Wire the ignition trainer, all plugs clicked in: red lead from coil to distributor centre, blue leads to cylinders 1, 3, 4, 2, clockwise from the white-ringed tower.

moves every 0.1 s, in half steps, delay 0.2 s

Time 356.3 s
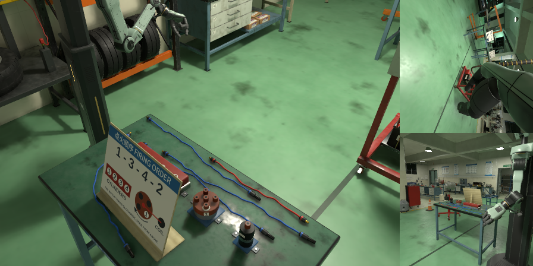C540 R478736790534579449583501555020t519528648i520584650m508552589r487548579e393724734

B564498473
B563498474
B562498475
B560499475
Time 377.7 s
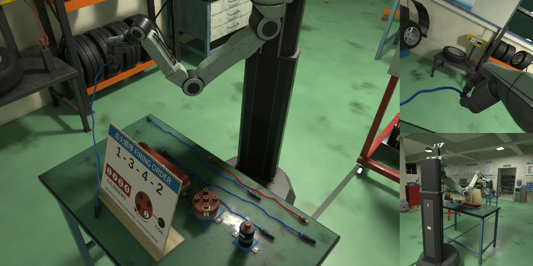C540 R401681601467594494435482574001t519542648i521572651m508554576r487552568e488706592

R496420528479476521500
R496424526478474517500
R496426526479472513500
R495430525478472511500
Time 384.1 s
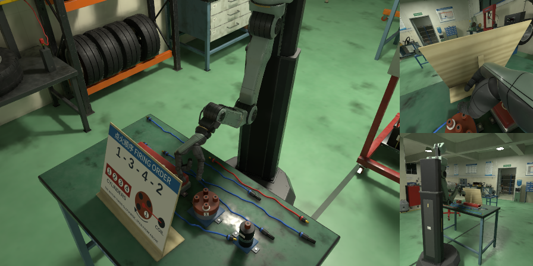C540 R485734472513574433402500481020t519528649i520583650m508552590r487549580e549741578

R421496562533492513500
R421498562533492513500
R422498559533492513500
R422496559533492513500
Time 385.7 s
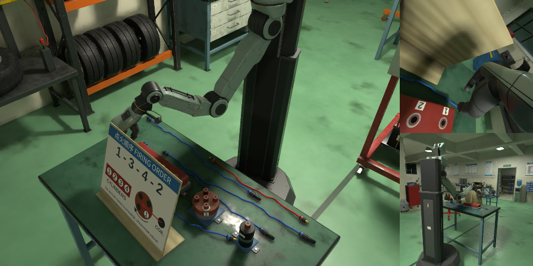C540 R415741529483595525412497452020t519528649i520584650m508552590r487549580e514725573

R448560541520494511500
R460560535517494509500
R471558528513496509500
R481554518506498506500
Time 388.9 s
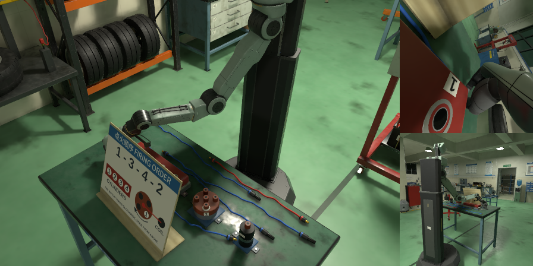C540 R397775546473587542415499447000t519543647i521572649m508552577r487550569e513726579

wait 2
R501478502497502497500
R501450502492504494500
R499432502483508491500t503521492i504479492r500501499
R501430504475512487500t503524490i504477490
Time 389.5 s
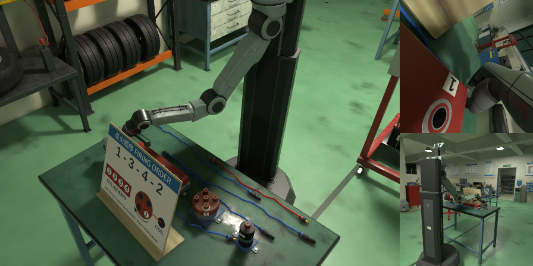C540 R397771546474588541415499448001t519543647i521572649m508554576r486551568e513726579

R502432506472514483500
R502434506470514484500t504526490i505475490
R502436506470514484500
R504440505470514484500
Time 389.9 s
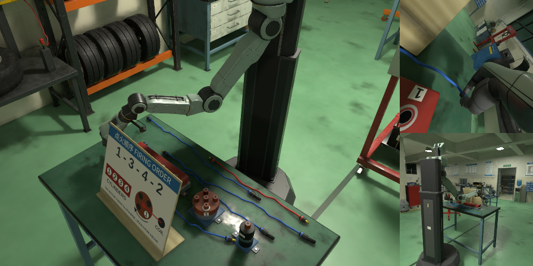C540 R398757546486596525411499455001t519543647i521572649m508554576r486552567e507723581

R504442507468512485500
R506446506468512485500
R506446506468512485500t510524491i496475489
R506446506466510483500
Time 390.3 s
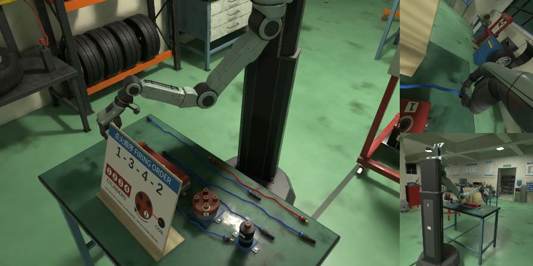C540 R400744546498600503407499464000t515545646i530571649m508554576r486552567e502719585

R509448508466508485500t512523491i498474488
R511448507466506485500t511525490i503475489
R514450504466504485500
R520454502466504485500
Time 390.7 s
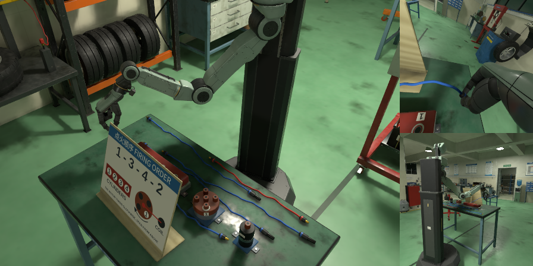C540 R402733547509597478404502471001t520543648i521572649m508554576r486552567e498717591

R529464499464502486500
R539474497465500488500
R546496492465500488500t502526489i504476490
R549520489465498488500
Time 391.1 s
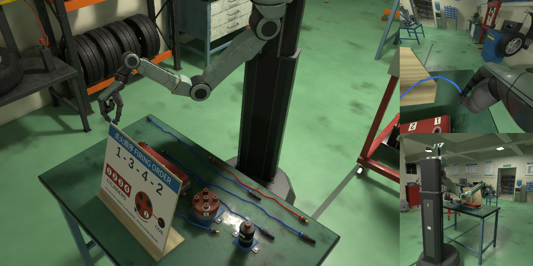C540 R407723546517587453404504472001t523543648i521572649m508554576r486552567e499719596

R550538487464496486500
R546546488465494488500
R542552487467494489500
R538556488470494490500
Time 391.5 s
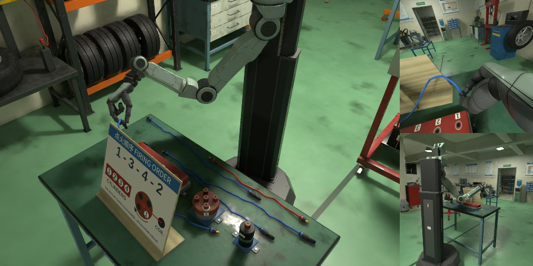C540 R419727542526570433405506469001t523543648i521572649m508554576r486552567e510728601

R533560490474494491500t501523491i504478491
R527558492479496494500t500519493i503482493
R515552495486498496500t501522492i504479492
R506544498t501520493i503481493
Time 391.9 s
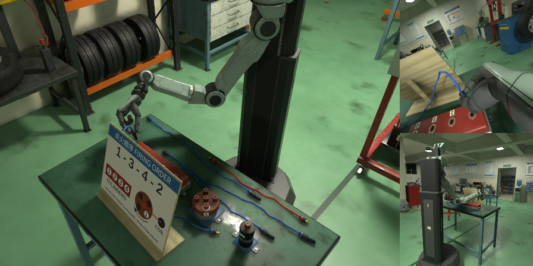C540 R427739540533553422407505464001t522543648i521572649m508554576r486552567e519734603

R502526501t501522492i504479492
Rt501521492i503481493
Rt500513495i502488496m500501499
Rt499510497i501491497
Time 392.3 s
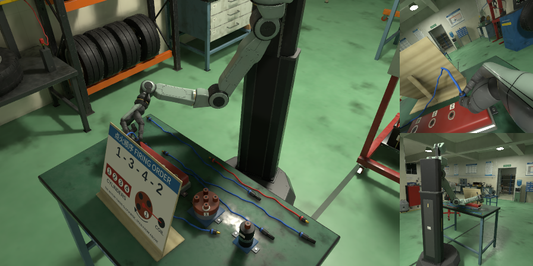C540 R428746539534549420407505463001t522542648i522572649m508554576r486552567e521735603

hold
Rm500499500
R498502501496500507500
R499506502490500514500
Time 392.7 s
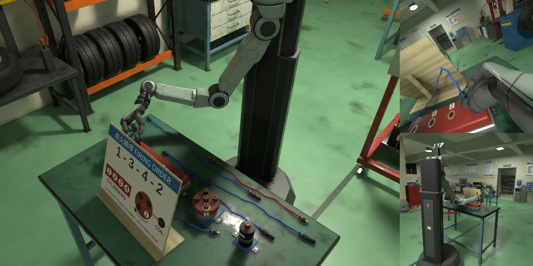C540 R428746539534549420407505463003t521542648i521572649m508555575r486552567e521735603

R501510504488500516500
R501510504490500514500
R501510502494500508500
R500508500497500503500t500512497i502489497m500500501
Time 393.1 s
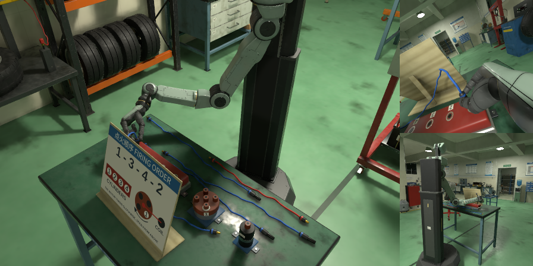C540 R428747540530547417407493463002t521542648i521573649m509554575r486552567e523736604

R502506499
R502508499
R500508500
R500508500
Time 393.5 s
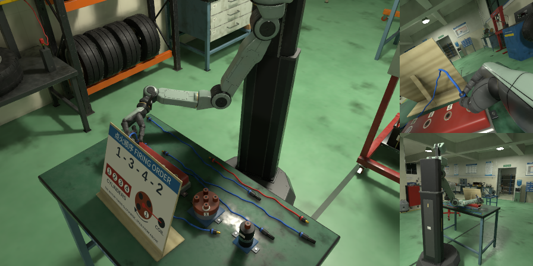C540 R428749540529545416408490463002t521542648i521573649m509554576r486552567e524736604

R499508498
R499508498
R500510500t499511496
R500512500t499514495i502485495
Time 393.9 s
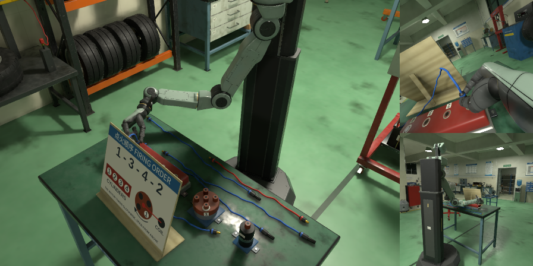C540 R428751540529545416408491463002t521542648i521573649m509554576r486552567e524736604

R500512500t499517494i503482494
R499514498t499519493i503479493
R499514498t499522491i504477491
R500512500t500525490i505474489
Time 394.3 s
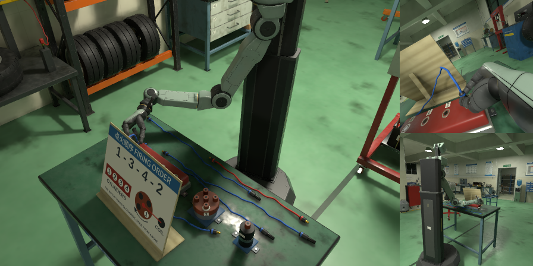C540 R428753540529545416408490463001t522543648i521573649m509554576r486552567e524736604

R502512499t500527489i505474489
hold
Rt497526489
R501504496
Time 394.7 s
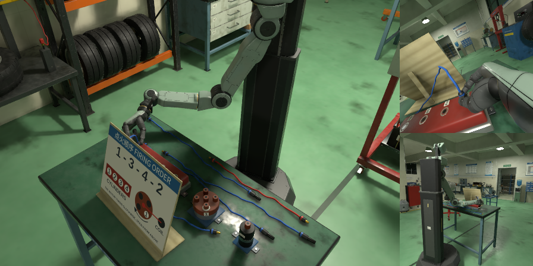C540 R428754540529545416407490463001t524543648i527572650m509554576r486552567e524737605

hold
hold
R499502498
Rt497520493i498478491
R499502498t499507498i499493498
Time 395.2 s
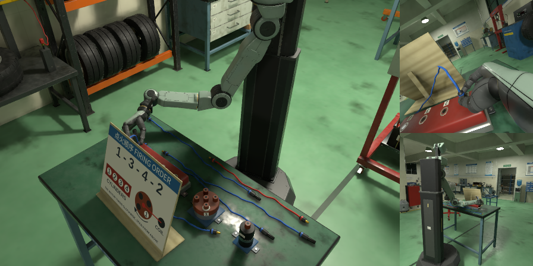C540 R428754540529545416407491463001t524543648i527572650m509554576r486552567e524736605

Rt501500500i501500500
Rt501499500i503501500
hold
Rt499499500i501500500
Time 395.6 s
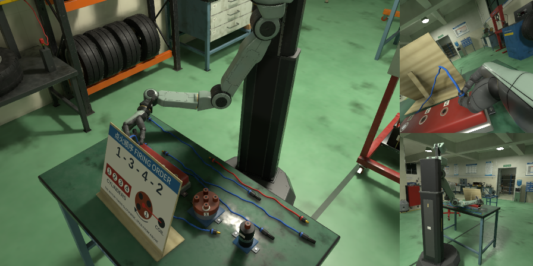C540 R428754540529545416408490463003t525541648i527574650m509554576r486552567e524736605

Rt499498500i500502500
hold
R499500498502500501500
R501496496516500504500t499498500i498501500m500499503r500499503
R503490495528502508500t498498500i497500500m500499506r500498506
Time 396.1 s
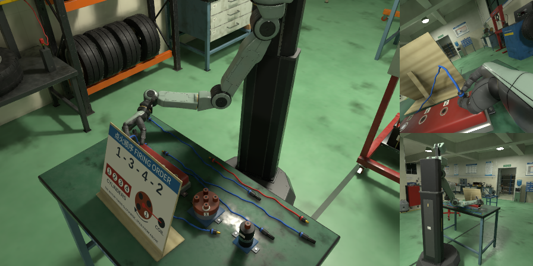C540 R428754540529546416408490463007t524539648i528576650m509554576r486552567e524736604

R502488493533502511500t498498500i497500500m500499506
R502490493535502510500t497498500i496500500m499500507r500499506
R501490491535500510500m499500506r500499506
R501492491535500510500t498499500m500500505r500499505
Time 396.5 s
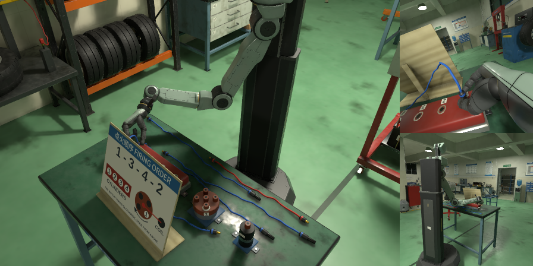C540 R428753539525563427408492462008t522537648i524576650m509553582r487550573e525737602

R503492491535502510500i499500500r500499504
R503492491535502510500i499500500m500500502
R501492491535502510500t499500500m500500502
R501492491534502508500i499500500
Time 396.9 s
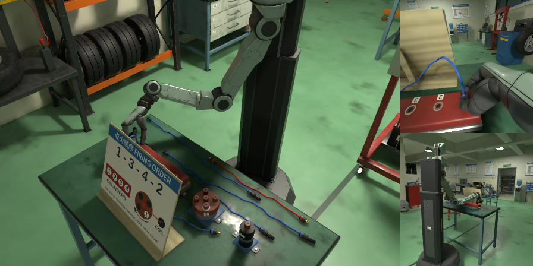C540 R428753538518582446408495462010t520536648i522577650m508552588r487549579e525736598

R501494491534500508500
R501496491535500510500t500501500i500498500
R503498491535502510500
R504496493532502509500t501506499i501493498m500500498r500500498
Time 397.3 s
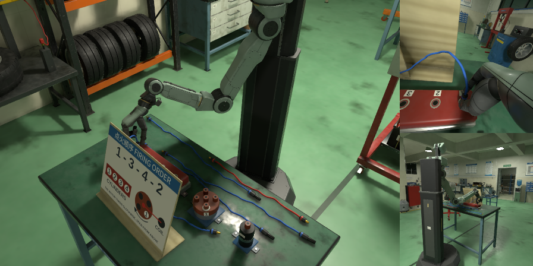C540 R428752538511594469407498462010t519536648i521577650m508552590r487548580e523735592

R503498495521500506500t501512497i502488496m500499496r500500496
Rt501512497i502489497
Rt501508498i501494498m500500496r500500496
Rt501511497i501491497m500500496r500500497
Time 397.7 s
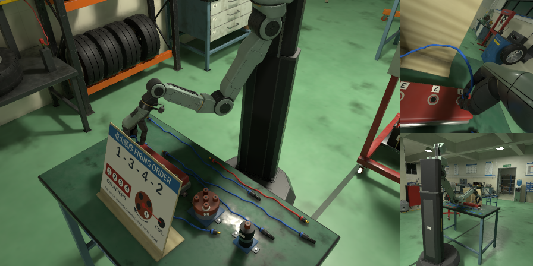C540 R428752537505599487407500463003t520539648i522571649m508552587r487549577e523734588

Rt502520493i503482493m500500496r500500497
Rt503526490i504476490m500500496r500501497
R500502500t503526490i504476490m500500496r500501497
R500506500t503526490i504475490m500500496r500501497
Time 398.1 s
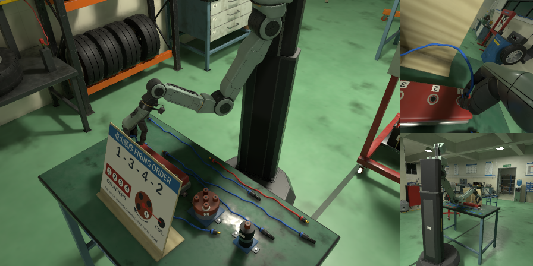C540 R428752537505599487407500463002t520540648i522571649m508552582r487549573e523734588

R500512500m500501497r500501497
R500518500m500501498
R500526500m500501498r500501498
R500534500
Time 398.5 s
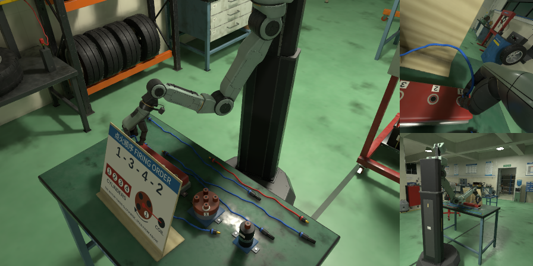C540 R428752537504599486407499463002t520541648i522570649m508553577r487550569e524735588

R499538498
R499534498
R500530500
R502534499
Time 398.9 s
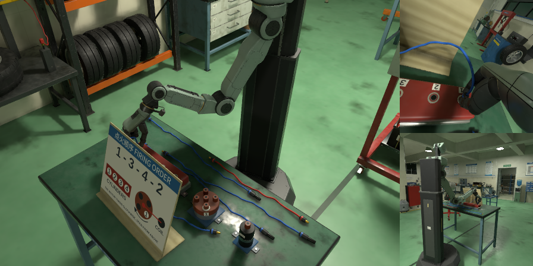C540 R428755537504599486407499463002t520540648i522570649m508553576r487551567e525735589

R501538498
R499538498
R499536498
hold
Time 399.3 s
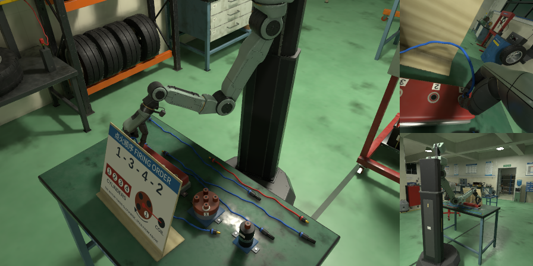C540 R428756537504599486407498463002t520540647i522569649m508553576r487551567e525735589

hold
R500524500
R500516500
R499508498
R499498498
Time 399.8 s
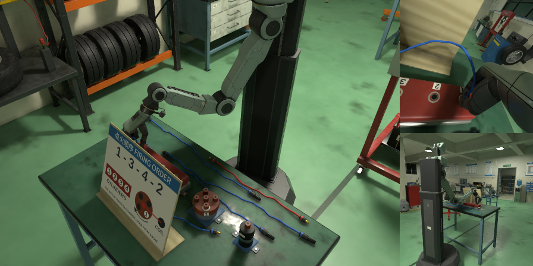C540 R428756537504599486407499463002t520540647i522569649m508553576r487551567e525735589

R499492498
R499490498
R499488498
hold
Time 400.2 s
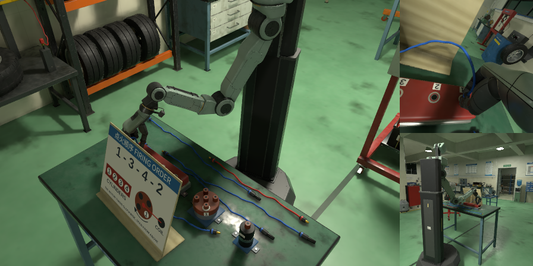C540 R428756537505599487407500463002t520540648i522569649m508553576r487551567e524735589

hold
R500504500
R500516500
R500522500
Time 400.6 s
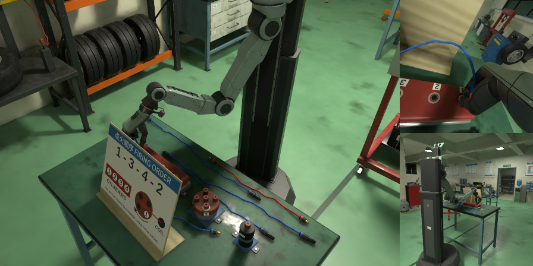C540 R428756536505599487407500463002t520540648i522569649m508553576r487551567e525735589

R500524500t503521493i503482493m500501500r500501500
R500518500t501507498i501494498m500501500r500501500
R500512500t500499500i500501500m500499500r500499500
R499508498m500499500r500499500
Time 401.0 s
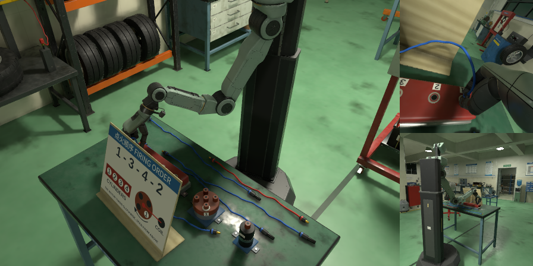C540 R428756537504599486407499463003t520539648i522569649m508554576r487552567e525735589

R502502499
R501488502t500501500i500501500
R499472504t500499500i500503500
R498456507t500495500i499508500m500500502r500499503
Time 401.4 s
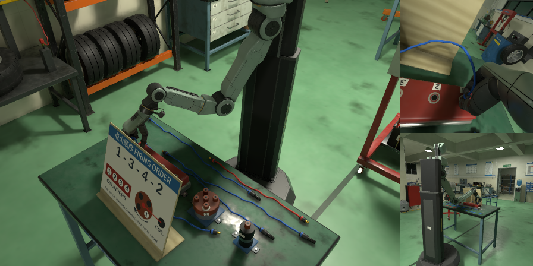C540 R428755536505599487407500463006t520537648i522571649m509553576r487551567e524735588

R497446509t500494500i498509501m500500505r500499506
R496446514m499501509r500499508
R494450514t500498501m499500507r500499507
R497470509m500497505r500499506
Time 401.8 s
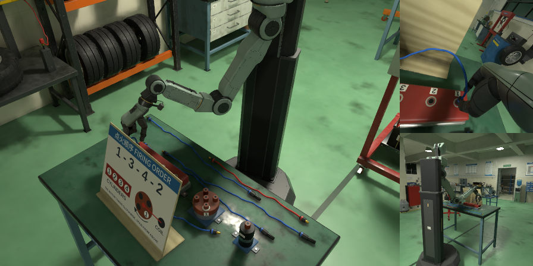C540 R427744538505599487407499463016t519531648i520580650m508553581r487549573e520733588

Rm500499505
Rt500501500m500500503
Rm500501502r500500501
R502494499t500499500i500501500m500501502
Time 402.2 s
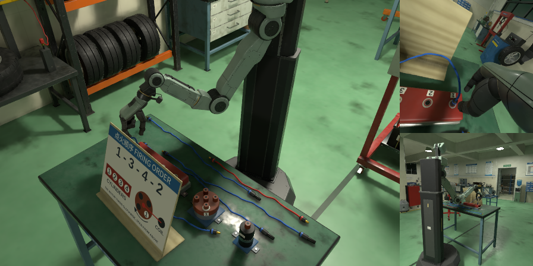C540 R427740540505599487407500463016t519531649i520581650m508552588r487548579e518731588

R501472498500498500500t500497500i499503500
R504446493500496500500
R518434476500492500500
R534432454500488500500
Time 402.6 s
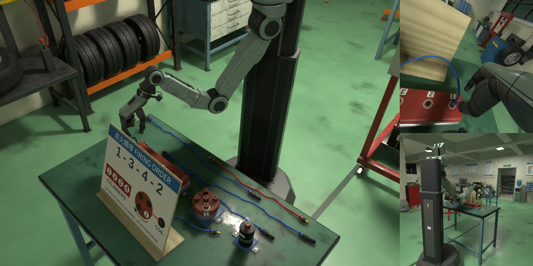C540 R427734539505599487408499461020t519529649i520584650m508552589r487548580e515730586

R548444437502486499500
R557458426502484499500
R562472421500482500500
R563482418500482500500
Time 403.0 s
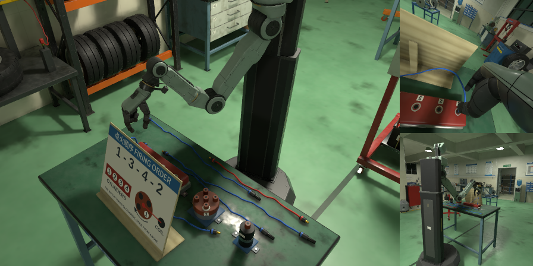C540 R437722526506599488412499452021t519528649i520584650m508553590r487548580e513726579

R563492418500480500500
R563500418500480500500
R563506418502478499500
R563512418502478499500
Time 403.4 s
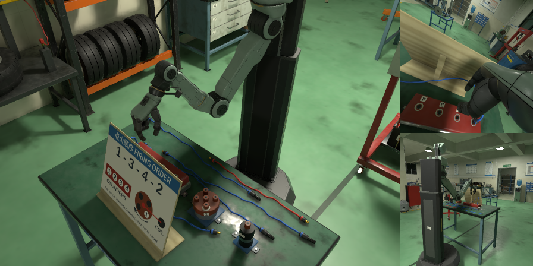C540 R451720508507599490420499440021t519528649i520584650m508553590r487548580e518726570

R563514418500478500500
R563516418498478501500
R563520418498478501500
R562522421500478500500
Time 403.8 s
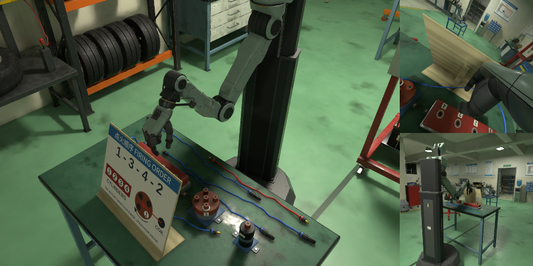C540 R466723490508599492432500427021t519528649i520584650m508553590r487548580e523725563

R562524421500478500500
R561526419500478500500
R562530421500478500500
R560534421499478502500
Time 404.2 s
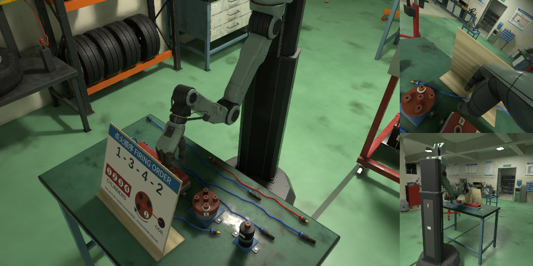C540 R480728472509599495445500416021t519528649i520584650m508553590r487548580e529725556

R556540424499480502500
R555544427498482501500
R554552429498482501500
R551558434498484501500
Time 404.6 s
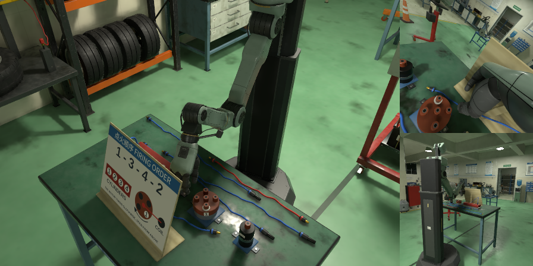C540 R493737455509600497459501409021t519528649i520584650m508553590r487548580e534723550

R545560442498486501500
R539560450498488501500
R530560462498490501500
R521556473498492501500
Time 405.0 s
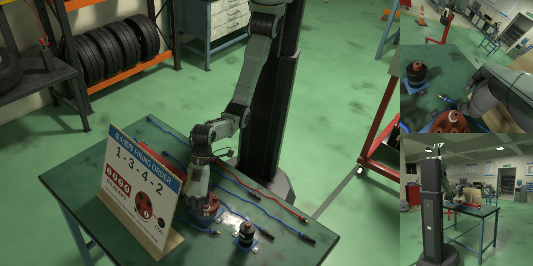C540 R504750442509600498470501405021t519528649i520584650m508553590r487548580e539722546

R510550486
R503542495
R500526500
hold
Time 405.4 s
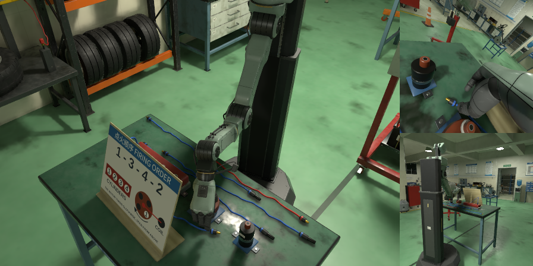C540 R507761438509600499474501403021t519528649i520584650m508553590r487548580e540722546

hold
hold
R506524498
R514546498498502501500t500503500i500498500
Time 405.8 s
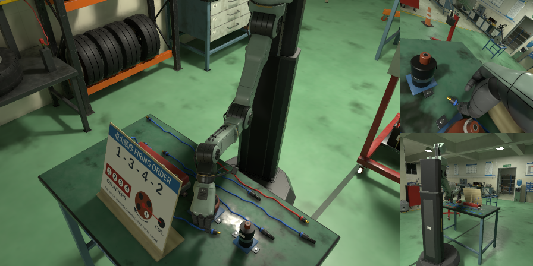C540 R507762438509600498474500404021t519528649i520584650m508553590r487548580e541723546

R515546500t500505499i500496499
R508534500t501509498i501493498m500500497r500500497
R504524499t500502500i500498500m499500500r500500501
R502518499t500502500i500498500m499500500r500500501
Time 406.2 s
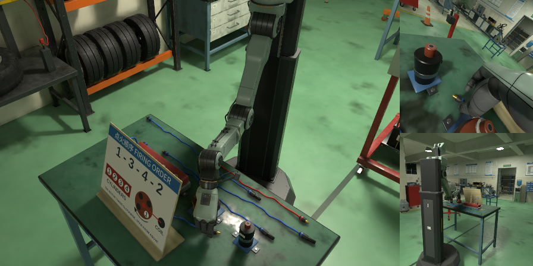C540 R509771438509600497473500404014t520533648i520580649m508552589r487548579e543725548

R500514500t501507499i501493499m500500498r500500498
R500510500t500498500i500501500m500500501r500500501
Ri500502501r500500501
Rt499494501i499504501
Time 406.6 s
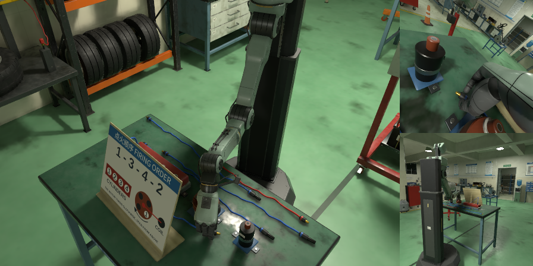C540 R510775438508600497473500404007t520538648i521576649m508552587r487548578e543725548

R501502502t499496501m500500501
hold
Ri499501501
R500504500
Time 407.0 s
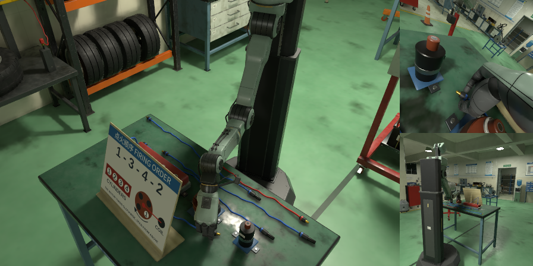C540 R510774438508600497473499404013t519533648i520579650m508552590r487548580e543725548

R499506496i500501500
R500508492
hold
Rt501502500
R499508498t501503500
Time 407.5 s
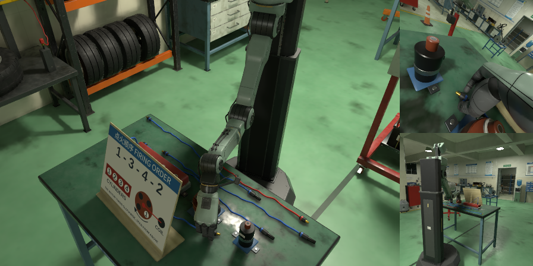C540 R510774437508600497473500404017t519529649i521580650m508552590r487548580e543724547

Rt501506500i500497500
Rt500508499i500496500
Rt500508499i500495500
Rt500507499i500495500
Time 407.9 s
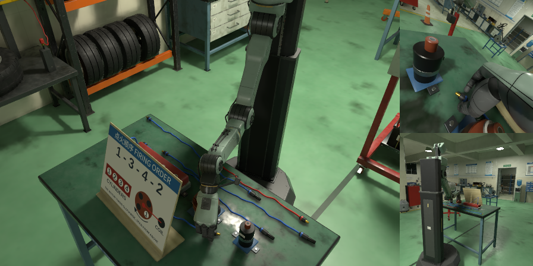C540 R509774437508600498473500404016t519530649i521579650m508552590r487548580e543724547

Ri500495500
Rt500504500i500495500
Rt500503500i501494500
Rt500504500i501493499
